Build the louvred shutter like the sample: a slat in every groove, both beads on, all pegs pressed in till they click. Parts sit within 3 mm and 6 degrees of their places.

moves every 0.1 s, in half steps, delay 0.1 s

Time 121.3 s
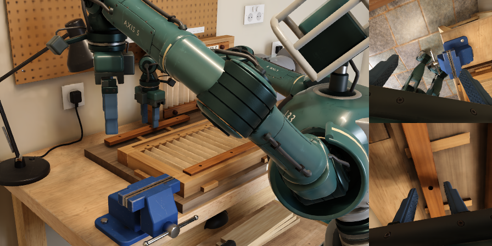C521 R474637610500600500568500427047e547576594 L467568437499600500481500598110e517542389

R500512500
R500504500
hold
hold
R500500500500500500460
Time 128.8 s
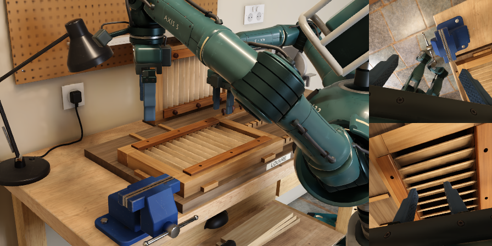C521 R534614586499600501565501424047e603558616 L483568454499600500486500599110e530542403

R510512581
R514514596500498500500
R513514602500496500500e534524514
R512514604e527520511
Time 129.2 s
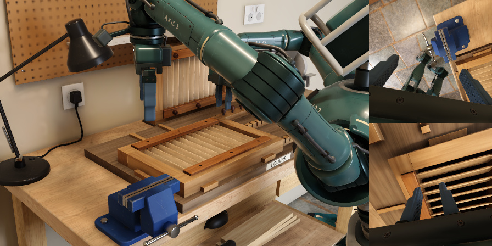C521 R536617605499600500566500424031e610564620 L483568455499600500486500599110e530542403

R512514604e523518508
R514516604502498500500
R512514606502496500500
R513514602
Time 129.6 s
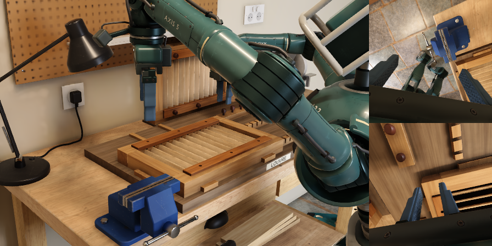C521 R539620628499600500567500426031e615568621 L483568455499600500486500599110e530542403

R510512581
R506508558502498500500
R503502531
hold
